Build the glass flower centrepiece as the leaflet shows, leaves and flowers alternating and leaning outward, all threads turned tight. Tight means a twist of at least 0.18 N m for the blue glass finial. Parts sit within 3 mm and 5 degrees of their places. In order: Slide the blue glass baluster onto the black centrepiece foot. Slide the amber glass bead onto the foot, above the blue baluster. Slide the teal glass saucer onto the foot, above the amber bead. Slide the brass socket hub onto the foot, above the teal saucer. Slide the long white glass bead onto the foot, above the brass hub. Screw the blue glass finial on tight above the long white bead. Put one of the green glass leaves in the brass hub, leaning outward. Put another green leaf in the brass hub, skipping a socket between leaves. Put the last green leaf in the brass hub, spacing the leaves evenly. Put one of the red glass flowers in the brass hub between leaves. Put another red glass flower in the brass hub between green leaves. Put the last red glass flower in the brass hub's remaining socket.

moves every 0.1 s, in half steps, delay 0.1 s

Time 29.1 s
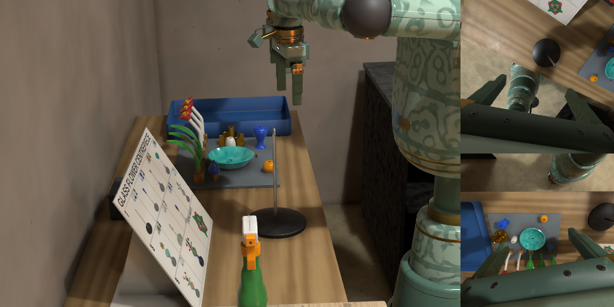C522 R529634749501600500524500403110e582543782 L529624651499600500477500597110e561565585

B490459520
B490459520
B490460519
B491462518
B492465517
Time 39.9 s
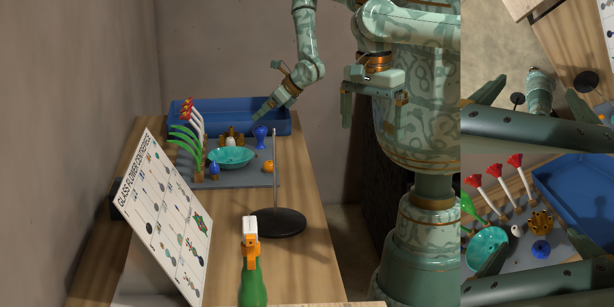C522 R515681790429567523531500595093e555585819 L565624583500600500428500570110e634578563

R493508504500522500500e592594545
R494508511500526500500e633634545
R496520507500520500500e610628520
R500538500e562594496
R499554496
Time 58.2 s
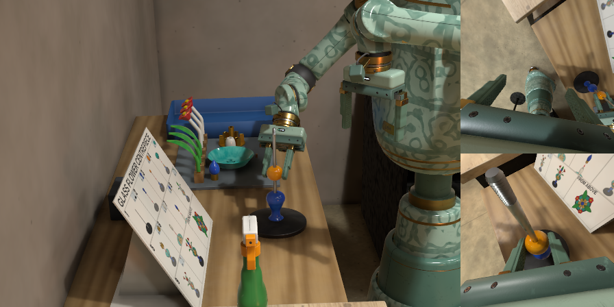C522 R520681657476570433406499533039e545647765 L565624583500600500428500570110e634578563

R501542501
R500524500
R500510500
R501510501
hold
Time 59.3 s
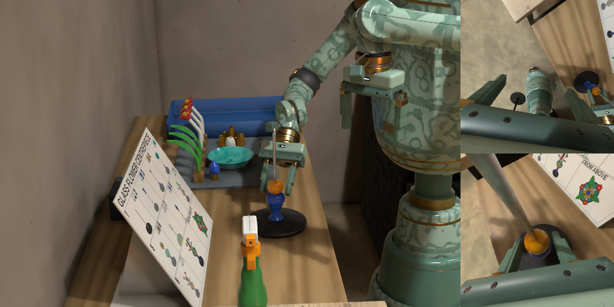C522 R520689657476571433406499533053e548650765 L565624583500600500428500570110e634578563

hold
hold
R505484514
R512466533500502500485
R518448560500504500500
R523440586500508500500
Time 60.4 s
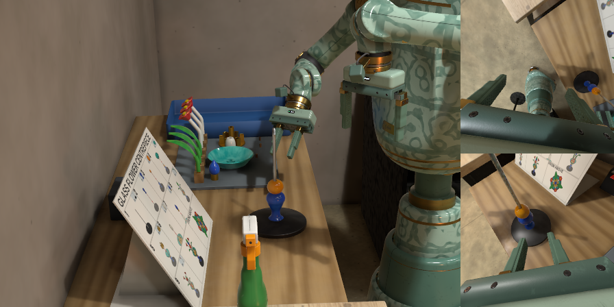C522 R526676688463570439414499551038e556643793 L565624583500600500428500570110e634578563

R480502630500540500500e547438588
R470504628501542499500
R460504626501542499500
R447502624500542500500
R437502620500542500500
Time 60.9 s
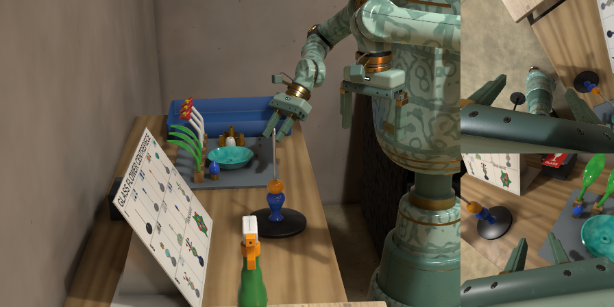C522 R520676722445571456438500578038e567626816 L565624583500600500428500570110e634578563

R429502614500540500500
R426504606500538500500
R427522586500532500500
R432540562501524501500
R448546530501514501500
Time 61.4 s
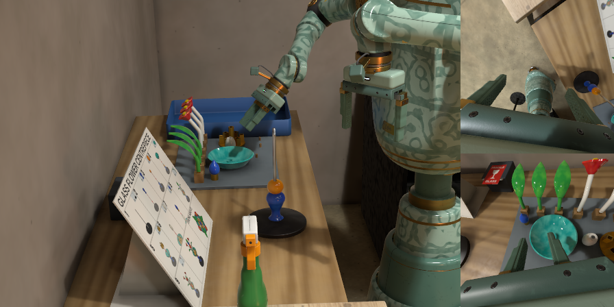C522 R501679750433571477468501595038e567610822 L565624583500600500428500570110e634578563

R469542508
R486526497
hold
R501500499500500500500
hold
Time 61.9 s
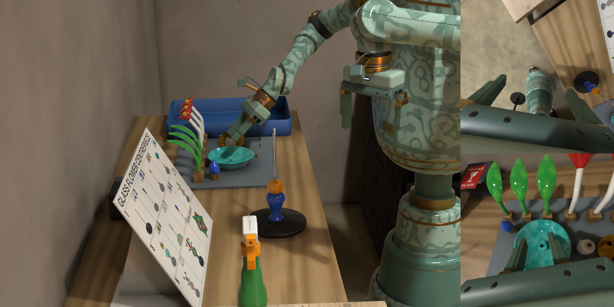C522 R493687754432571482474500597038e567619819 L565624583500600500428500570110e634578563

R500500500
R497506500
R493516498
R489526497
R486534497
R493552498
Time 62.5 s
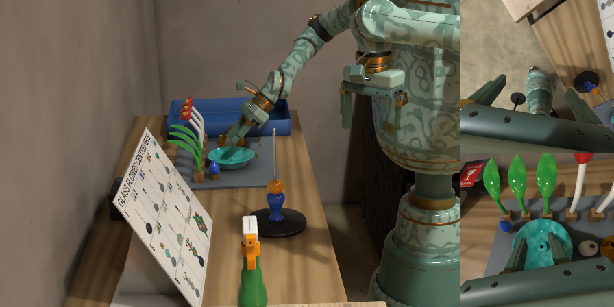C522 R492690753432571482474500597038e567622818 L565624583500600500428500570110e634578563

R499564499
R500562500e515546478
R501550501
R503530500
hold
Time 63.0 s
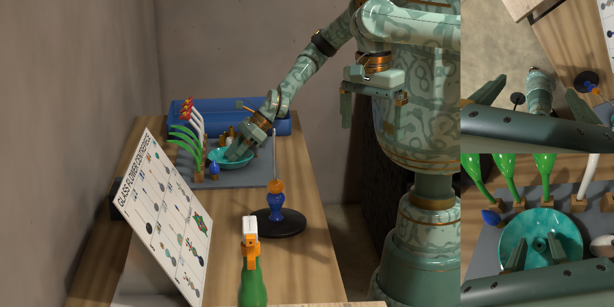C522 R490705753432571482474500597038e569633813 L565624583500600500428500570110e634577563

hold
hold
R501500501500500500481
hold
hold
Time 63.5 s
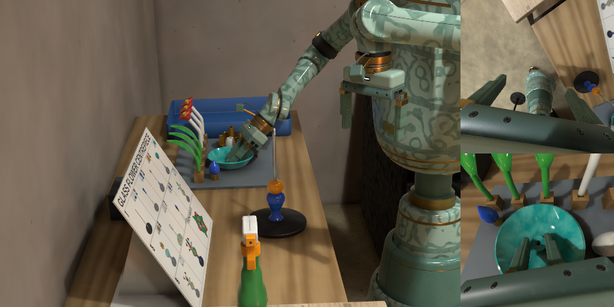C522 R491706753432571481474500597025e570634812 L565624583500600500428500570110e634578563

hold
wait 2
R500480500500500500490
R500456497
R495426480500494500500
R491408456500488500500
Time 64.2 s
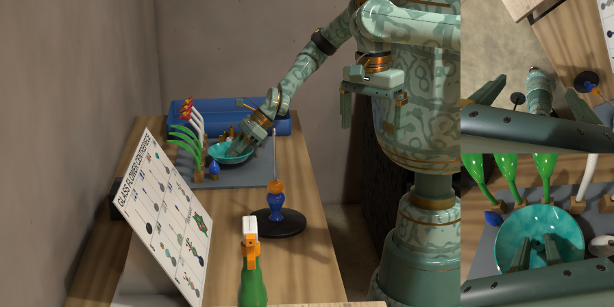C522 R491700753432571481474500596025e569631814 L565624583500600500428500570110e634578563

R488416423500478500500
R487432396500470500500
R493438385499466501500
R504436386499464501500
R520434387499462501500e463512464
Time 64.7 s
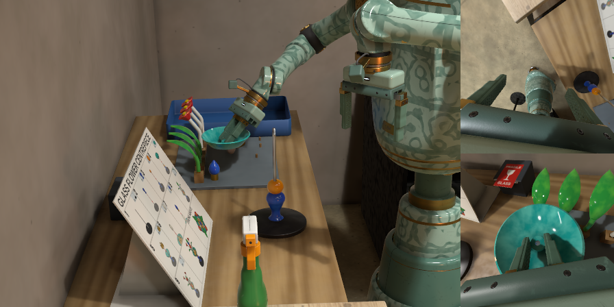C522 R488681729438571466452500587025e559628810 L564624583500600500428500570110e634577563

R533434392500460500500e463510464
R548434399500460500500
R560432407499460501500
R577434416497462500500
R585436424499462499500
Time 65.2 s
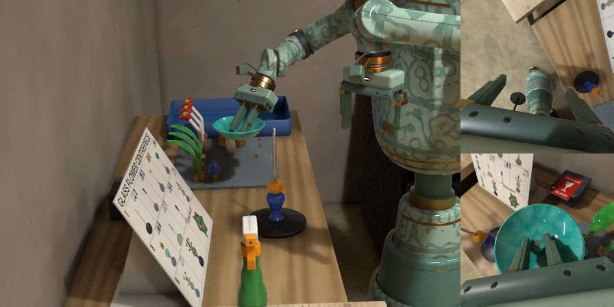C522 R500663702454571446424499564025e549629801 L565624583500600500428500570110e634578563

R595438435500462500500
R599442442500466500500
R593450453499470499500
R580458463499474499500
R550476466497484500500
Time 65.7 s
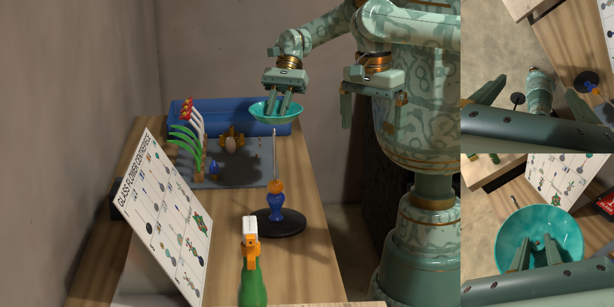C522 R525649687473571435407499538025e542628793 L565624583500600500428500570110e634578563

R518492469500494500500
R502500479500498500500
hold
hold
hold
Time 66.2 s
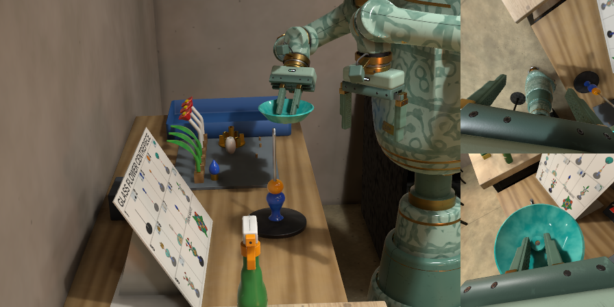C522 R529647681476570433405499533025e539629787 L565624583500600500428500570110e634578563

hold
R496492490e498506486
R491484476
R484474454
R476468437
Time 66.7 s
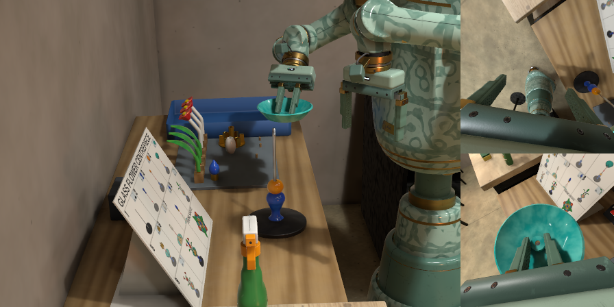C522 R528645678476570433405499533025e538630784 L565624583500600500428500570110e634577563

R472474430
R475486433
R480494444
R484498457
R489504474
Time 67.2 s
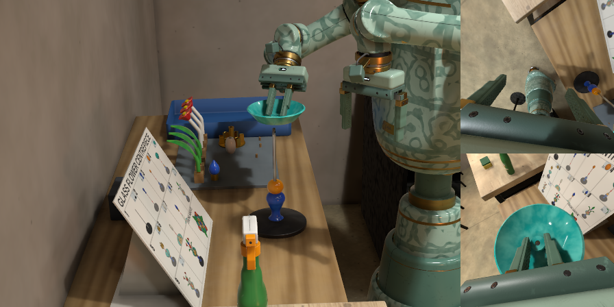C522 R521641661477571433405499533025e531629766 L565624583500600500428500570110e634577563

R496510487
R500514494
R502512496
R501510499
R501508501
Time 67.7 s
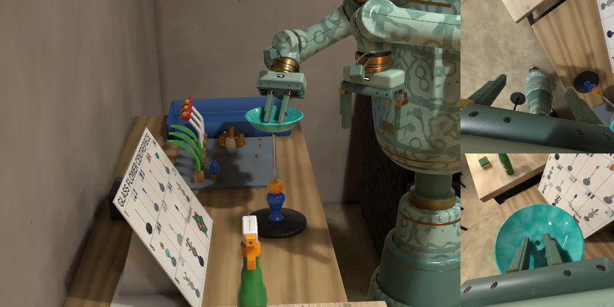C522 R520644657476570433406499533025e531630762 L565624583500600500428500570110e634577563

R500506503
hold
hold
hold
R501514501
R501536501e517526503
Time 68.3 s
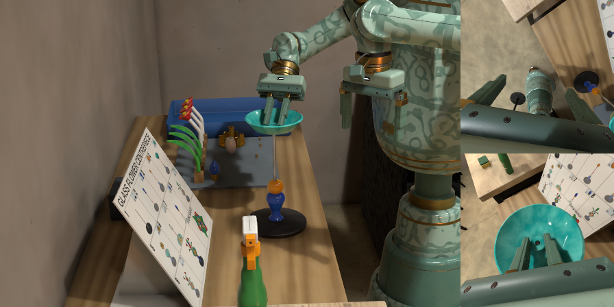C522 R520646658476570433406499533025e532631762 L565624583500600500428500570110e634577563

R501562501
R500580500
R501590501
R501590501
R501580501
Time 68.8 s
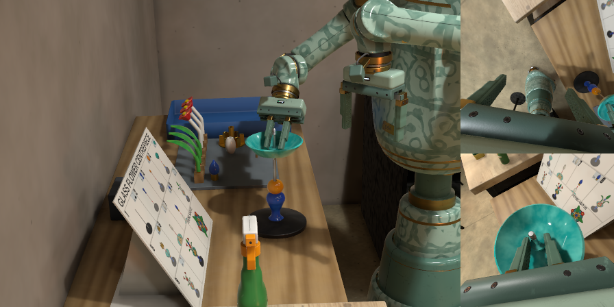C522 R520663657476570433405499533025e538640765 L565624583500600500428500570110e634578563

R501564501e525528504
R501542501
R501526501
hold
R501504501
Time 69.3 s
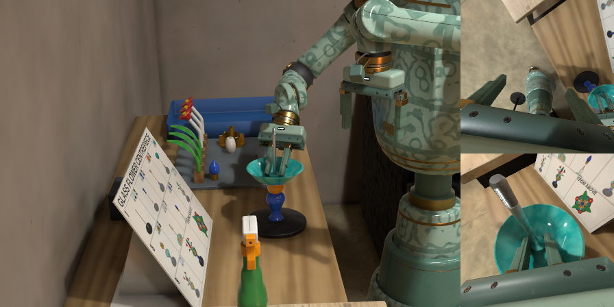C522 R520678657476570433406499533025e544646766 L565624583500600500428500570110e634578563

hold
hold
R501504501501500499514
hold
hold
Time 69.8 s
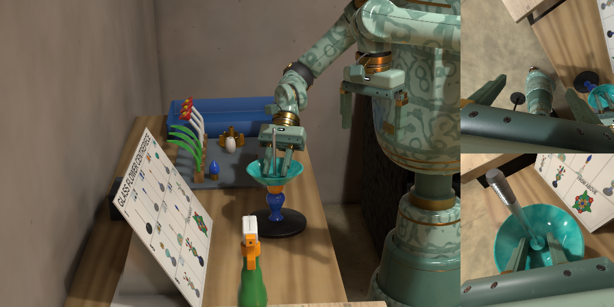C522 R520678658476570433406500533037e544646766 L565624583500600500428500570110e634578563

R500504500
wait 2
R504490513
R509474530501502499497
R508452555500506500500
R505442584500512500500
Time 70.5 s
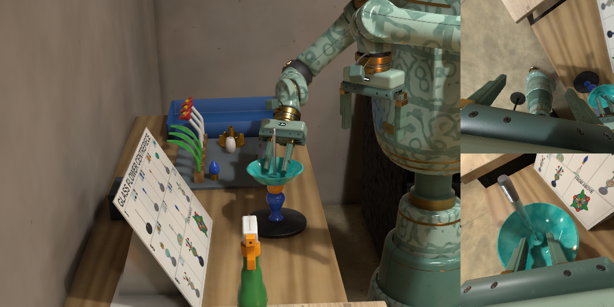C522 R521675662476570433406500534035e543645769 L565624583500600500428500570110e634578563

R490454603500522500500e516474587
R474474612500532500500
R463494615500538500500
R454506618500542500500
R453510619500546500500
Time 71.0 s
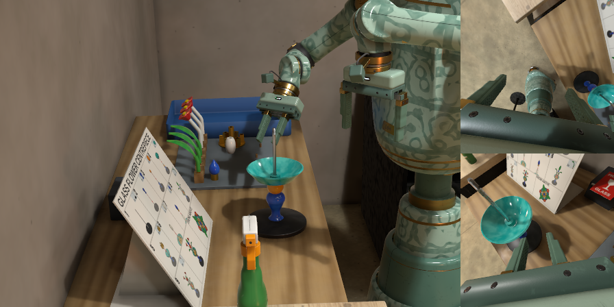C522 R516667690460570441418500557035e548638791 L565624583500600500428500570110e634578563

R456510619500546500500
R459510622501546499500e541464563
R461510622501546499500
R466510624501546501500
R467510625501546501500
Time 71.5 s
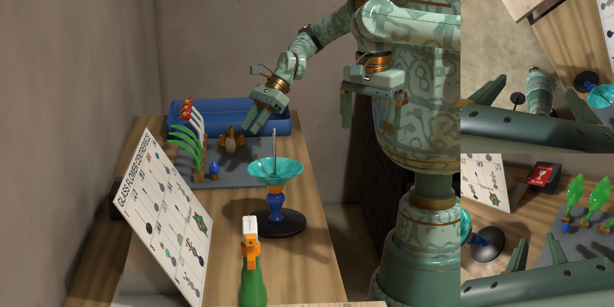C522 R504670721440571463447500585035e558628809 L565624583500600500428500570110e634578563

R471512627500546500500
R474512627500546500500
R477510627500546500500
R480510627500546500500
R484510628503546500500
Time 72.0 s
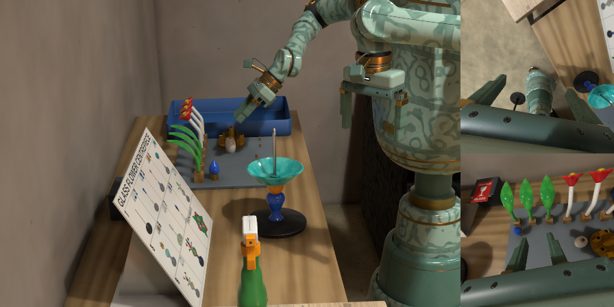C522 R497673755430571490486501599035e564611821 L565624583500600500428500570110e634578563

R487510628503544500500
R489510628501544499500
R494510624500544500500
R496510614500542500500
R497512599500536500500
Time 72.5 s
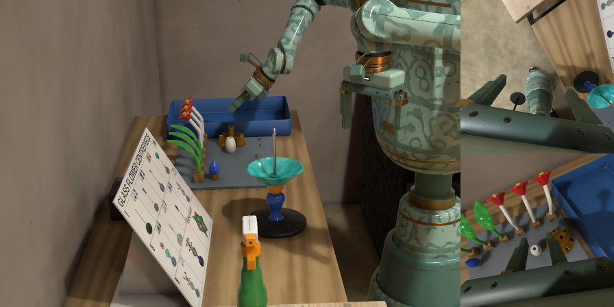C522 R493675788432571518526501597035e565593824 L565624583500600500428500570110e634578563

R500520564501522499500
R501526527501510499500
R501520507
hold
hold
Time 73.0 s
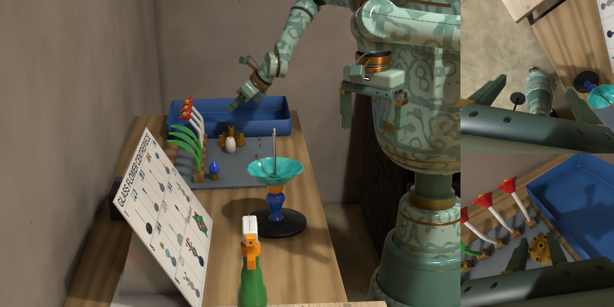C522 R493680799435571528539500592035e565593824 L565624583500600500428500570110e634578563

hold
hold
R496506501
R494516503
R490526504
R487536504
